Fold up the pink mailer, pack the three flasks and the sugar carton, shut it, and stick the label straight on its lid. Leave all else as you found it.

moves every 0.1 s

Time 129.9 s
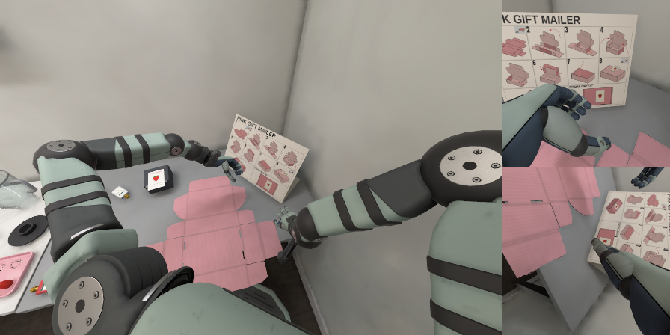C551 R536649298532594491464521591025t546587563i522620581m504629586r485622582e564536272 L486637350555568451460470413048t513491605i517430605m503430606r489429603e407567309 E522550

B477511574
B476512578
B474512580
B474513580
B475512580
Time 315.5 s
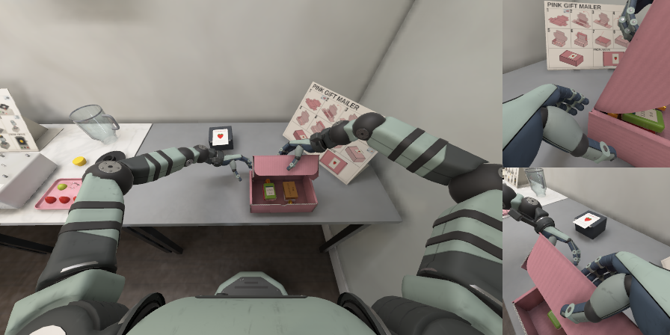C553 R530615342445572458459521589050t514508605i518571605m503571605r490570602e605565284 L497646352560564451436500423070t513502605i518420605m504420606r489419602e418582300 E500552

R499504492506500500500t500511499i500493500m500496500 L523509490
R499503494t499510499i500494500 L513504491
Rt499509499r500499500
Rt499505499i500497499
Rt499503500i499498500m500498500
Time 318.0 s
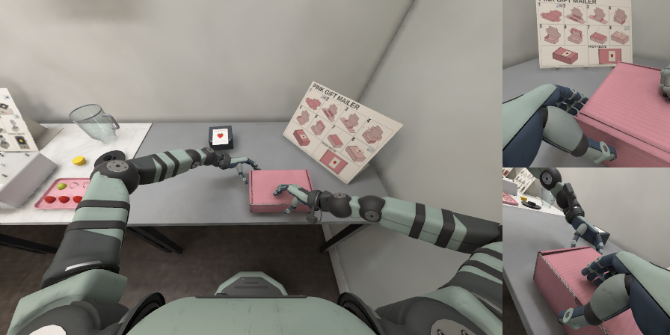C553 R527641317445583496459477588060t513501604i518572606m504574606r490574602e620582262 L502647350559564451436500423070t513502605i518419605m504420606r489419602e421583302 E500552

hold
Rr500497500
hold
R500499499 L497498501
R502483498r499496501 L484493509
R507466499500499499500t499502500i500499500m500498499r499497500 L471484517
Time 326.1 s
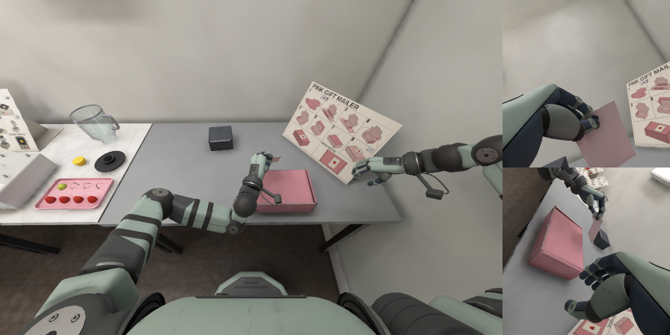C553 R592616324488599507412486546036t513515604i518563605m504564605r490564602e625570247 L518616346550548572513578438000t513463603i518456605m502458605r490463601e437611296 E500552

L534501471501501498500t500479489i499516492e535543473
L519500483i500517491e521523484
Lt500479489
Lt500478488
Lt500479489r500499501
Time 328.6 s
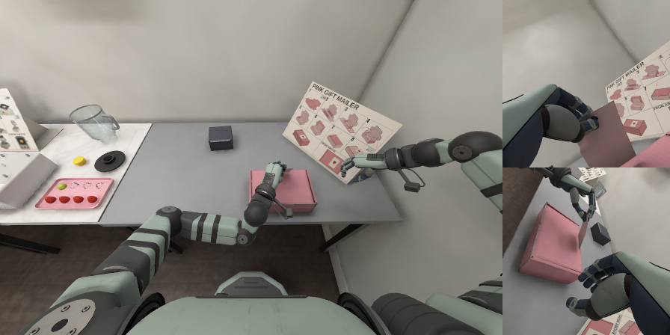C553 R583618329489599502416490553026t513520604i518558605m504558605r490558602e624569252 L530621337551555567497579438000t512464603i517456605m502458605r490464600e440621290 E500552

R475505512497505500500t501513497i500492498m500496499 L499510496
R475505512497505500500t500501500i500499500m500499500 L499512490e501510491
R474505513497506499500t500505499i500497499m500498499 L500514483e502517484
R474505513497506499500t499495501i500503501m500501500 L500516481e502521479
R474504512497505499500t499497501 L499518482e501522477
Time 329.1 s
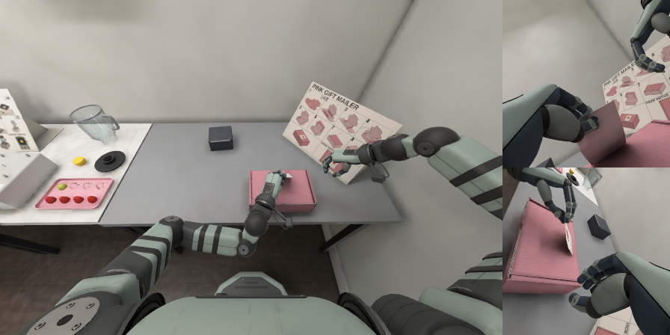C553 R570621336490599497422494562017t513525603i518554604m504555604r490557602e620567262 L530628332551554567497579438000t512464603i517456605m502458605r490464600e440628284 E500552

R474504512497505499500m500501501 L499520484e500520478
R474505513496506500500 L499521487e500514483
R475506513496506500500 L499518490t498480490m503509494r500499501e500508489
R473506512497505499500 L499515493e500505493
R466510507 L499509496
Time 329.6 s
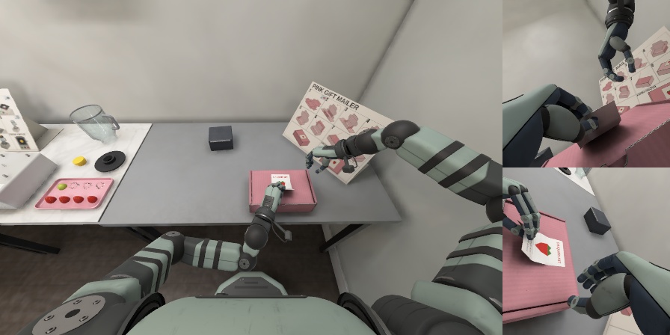C553 R557624343490599491428499570022t512522604i518556605m504556605r490557602e613566274 L530638326551554567497579438000t512464603i517456605m506457605r490463601e440635276 E500552

R458515501500501500500 Lm498506497
R455518498
R456520498e482512522
R464525498 Lm500509495r500501499
R475528499
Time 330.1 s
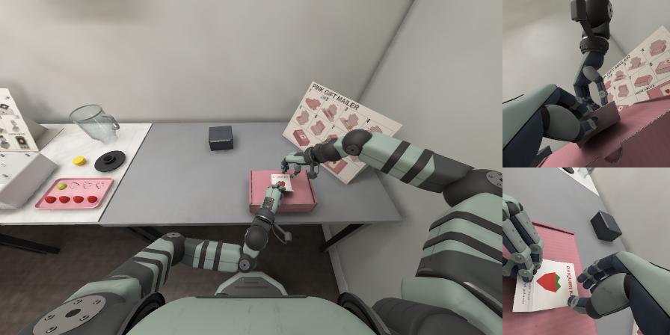C553 R537633344490599490429500570022t512522604i518556605m504556605r490557602e605570285 L530638326551554567497579438000t512464603i517456605m503457605r490463601e441635275 E500552

R488522499 Lt500476488i499519490m501510494r500502499
R496513499502500501500 Lt501473485i499521488m501511494
R499505498503500503500 Lt502470482i499523487m502512493
R501503497504500504500 Lt501473484i499521488
R501503498504500504500m499503501 Lt498480490i499517491m499507496
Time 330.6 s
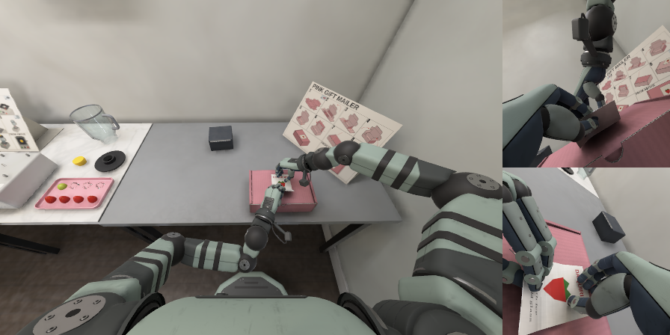C553 R532641344487599493429495570021t512522604i518556605m504555604r490557602e605574285 L530638326551554567497579438000t513463603i517456605m505457605r490464600e441635275 E500552

R501503498503500503500 Lm500508496
R500503498502500502500
Lt499480490
Rm501500500
Rt500499501
Rm500499500
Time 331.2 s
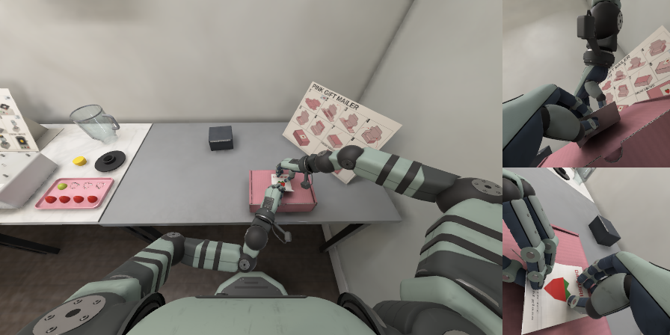C553 R532640344483598498429489570022t512522605i518556605m504557605r490557602e607575284 L530638326551554567497579438000t512464603i517456605m505457606r490464600e441635276 E500552

hold
hold
L499500501
hold
hold
Rt501499500 Lt500476488i499519490m499509495r500502499
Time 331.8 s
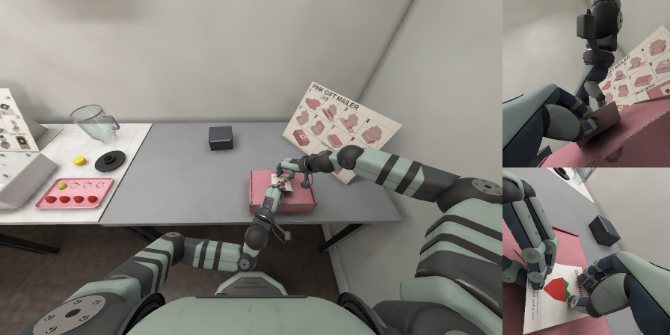C553 R532640344483599498429489570022t512522605i518556605m503556605r490557602e607575284 L530638326551554567497579438000t512464603i517456605m505457605r490464600e441635276 E500552

Lt499480490i499517491m499508496
Lt499490496i500509496m500504498r500501500
Lt500500499i499500500m502500500r500499500
Lt500501500i499499500m501499500
Lr500498500
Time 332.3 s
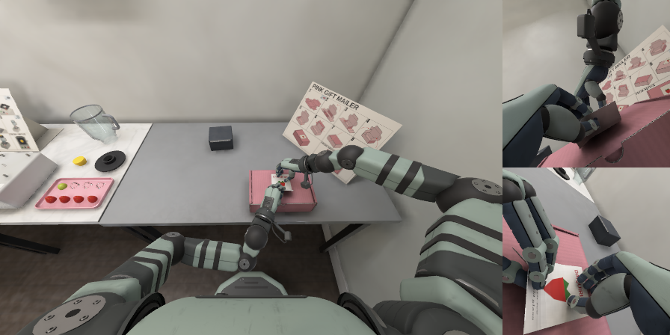C553 R532640344483599498429489570022t513522604i518556605m503556605r490557602e607575284 L530638326551554567497579438000t513465603i517455605m504457606r490464600e440635276 E500552

Rt501499500 Lt499501500i500499500m500499500r500498500
L499499499i500499500m501498500r500498500
Lt499505500i500495500m502495500r500494500
Lt500511500i500491500m501490500r499488501
Lt500513500m499490499r499484502
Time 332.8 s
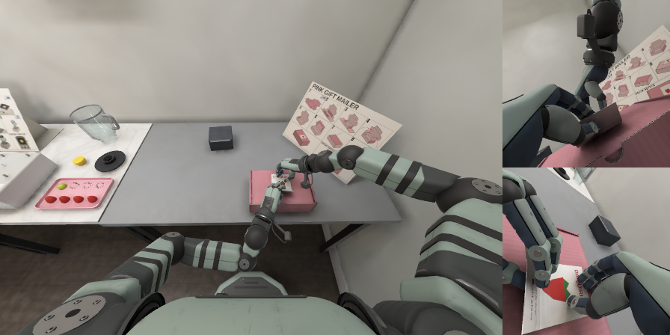C553 R532640344483599498429489570022t513522604i518556605m503556605r490557602e607575284 L530638326551554567497579438007t512470604i517450605m505451606r490457600e440635276 E500552

Rt500499501 Lt500512500i501495500r500488502
Lt500509500r500493501
Lm499499500
hold
Lt500500501r500499500
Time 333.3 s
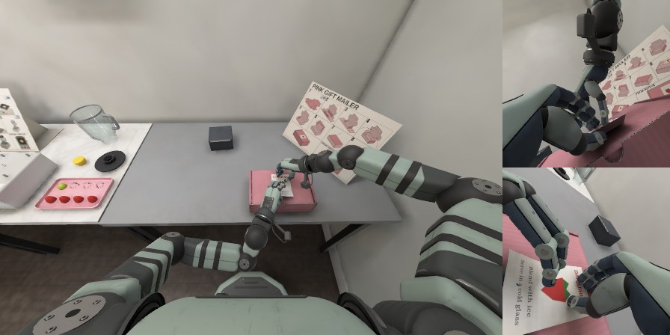C553 R532640344483599498429489570022t513522605i518556605m503556605r490557602e607575283 L530638326551554567497579438026t512483604i518445605m503444605r489445602e440635276 E500552

Lt500498501
Lt500497501
Lt501496500
Lt501496500
hold
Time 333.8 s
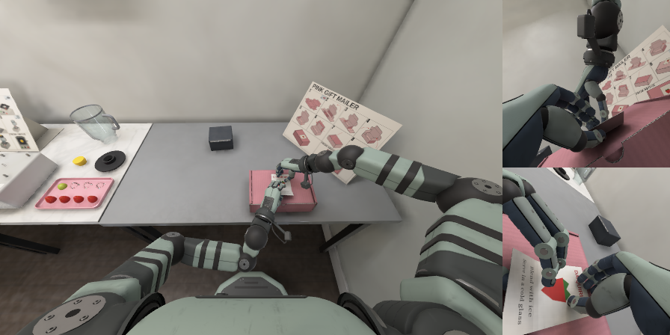C553 R532640344483599498429489570022t512522605i518556605m503556605r490557602e607575284 L530638326551554567497579438022t512479605i518445605m503444605r489444602e440635276 E500552

Lt501497500
hold
L492499498t501500500i500498500m500499500r500499500
L480499494t500501500e480500496
Rt500498500 L469498491t499501500e469502487
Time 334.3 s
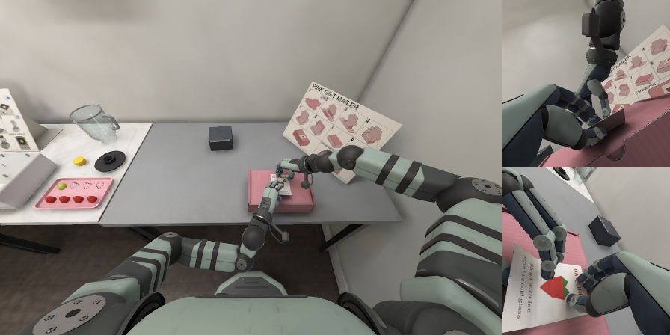C553 R531640344483598498429489570020t516524604i518556605m503556605r490557602e606575283 L526638325551554567497579438022t515479605i518444605m503444605r489444602e437635275 E500552

Rt496497500 L464497490e465501485
R501503497t495495500 L465494491t496499499e467497491
R502504494498500498500t494495501 L469490494e470493497
R502503492497500497500t495495501 L471487497e472490499
R501503491497500497500t494494501 L471486497e471488499
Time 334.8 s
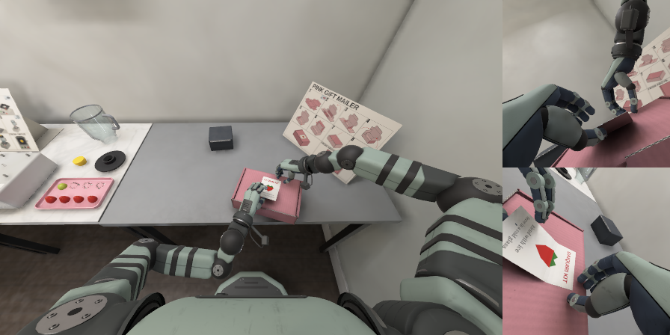C553 R532641342484599496429492570020t515524604i518556605m503556605r490557602e607575284 L511635322551554567497579438023t515479605i518443605m503444605r489443602e421633271 E500552

R501503491498500497500t494494501 L471485497t496498499e471487498
R501503491498500497500t493494501 L471485497t495498499
R501503490497500497500t493494501 L471485497t495497499
R502503490497500496500t493494501 L471485497
R501503491498500497500t496495500 L474486498499503503500t496501499i500496500m500495500r500495500
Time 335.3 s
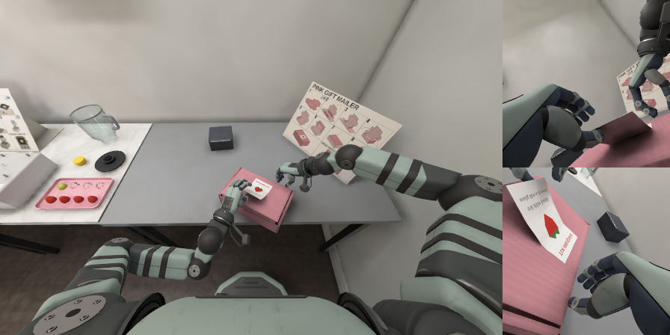C553 R532641338489599491429498571022t510522605i518556605m503556605r490557602e606573284 L496628322551554567497579438023t510479604i518443605m503444605r489443602e407626269 E500552

R501502490t500497500 L480489499496508508500t501506500i500493500m500493500r500493500
R501502488499500499500 L484491500494511512500t503506500i500494500
R501502488t504498501 L485491500493512513500
R501502488 L485492501493512513500
R501501488t504498501 L485492501493512513500
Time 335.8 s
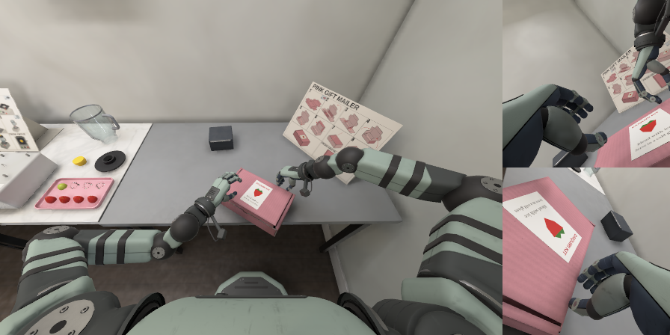C553 R532641334491599490429500571023t510521604i518556605m503556605r490557602e608573282 L487624322549570552471569434035t512484604i518437605m503437605r489436602e388600270 E500552

R501502488499499499500t504498501 L485493500492512514500
R501502489 L485493500492512514500
R501502488t503499500 L484493501492512514500
R501501488499500500500 L485493501492512514500
R501501488 L485493501492512514500
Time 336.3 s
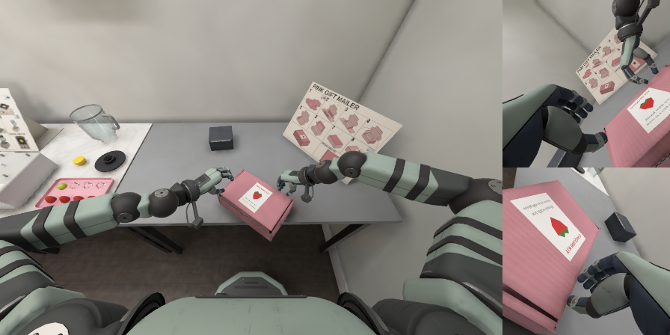C553 R532641329492599489429502570022t513522605i518556605m503556605r490557602e609572281 L479620322539586532441550436035t513484604i518437605m503437605r489436602e380578265 E500552

R501501489e503504497 L485494501492512514500e500487503
R501501489t500499500 L486493501492512514500
R501501489499500499500 L486493500492512514500
R501501489t499501500 L486492500493512514500
R501502489 L486493500493512513500
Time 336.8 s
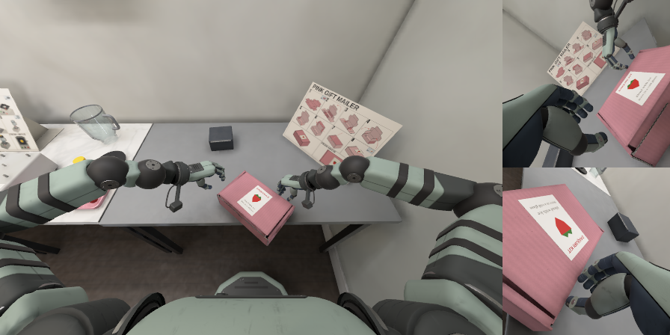C553 R532642324492599488429502571024t514520605i518557605m503556605r490557602e611573279 L471617322521597513419525447035t513484604i518437605m503437605r489436602e381570267 E500552

R501502490t499502500 L490494500494509510500
Rt499501500 L495496500497504506500
Ri500500501 L499499499
hold
hold
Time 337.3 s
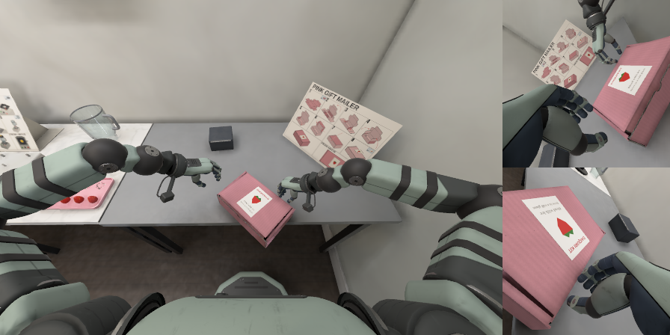C553 R532642322492599489429502571022t513522605i517557606m503556605r490557602e612573278 L467616322512599506413514452035t513484604i518437605m503437605r489436602e383567270 E500552

R501502497
hold
L502500499
Ri501500500 L502500499
hold
Ri501500499
hold
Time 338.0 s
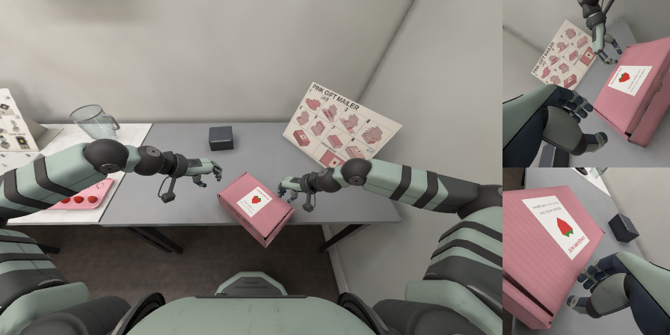C553 R532642322492599489429502571022t513522605i518557606m503556605r490557602e612573278 L468616322512599506413514452035t513484604i518437605m503437605r489436602e383567271 E500552

R502499497t500499500i500501499m500501500r500501500
R508482495501499500500t500495500i500505500m500505500r500505500
R517465495504497502500t500494500i500507500m500507500r500506500
R533465498505495502500i500505500r500505500
R547476500505494502500t500497500
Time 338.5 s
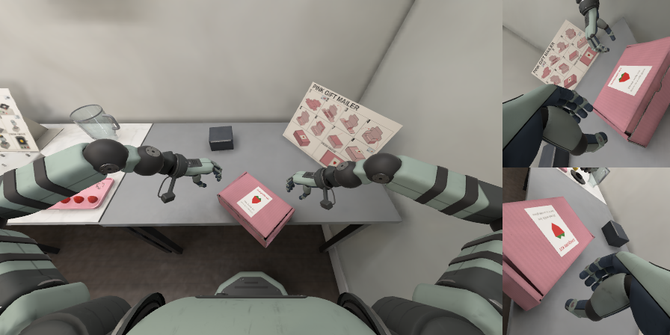C553 R542630321490599493426497567034t513517605i518563605m503563605r490563602e618570269 L468616322512599506413514452035t513484604i518437605m503437605r489436602e384567271 E500552

R554483502505493501500
R555485503504493501500
R553484504504492501500
R552484503505492501500
R553484502505493500500
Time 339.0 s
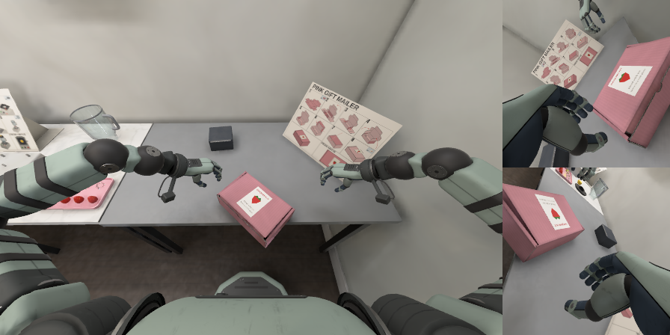C553 R571622323489599501417490556035t513516605i518563605m503563605r490563602e625570250 L468616322512599506413514452035t513484604i518437605m503437605r489436602e383567271 E500552

R553484502505493500500
R554483503505493501500
R549485503504493501500
R531490501
R510496500501498499500
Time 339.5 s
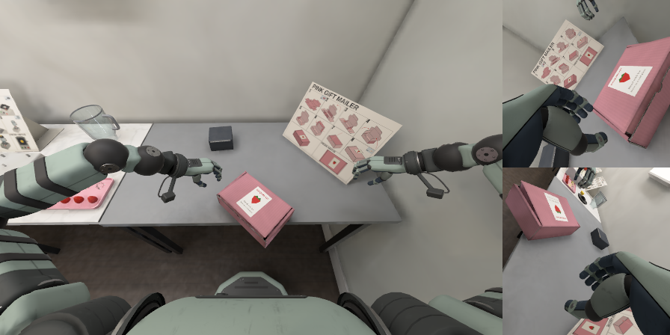C553 R593615324487599507413485546035t513516605i518563605m503563605r490563602e625570247 L468616322512599506413514452035t513484604i518437605m503437605r489436602e383567271 E500552

hold
hold
R489506497495512502500t500498500i500501501m500501500r500502500 L499505502495494495500t500503500i500498500m500498500r500498500
R480513496490523505500t500495500i500505501m500505500r500505500 L498510505490487489500t500506500i500494500m500494500r500494500
R479513495488528506500t500492500i500508500m500508500r500508500 L497514505488483487500t500509500i500491500m500491500r500491500
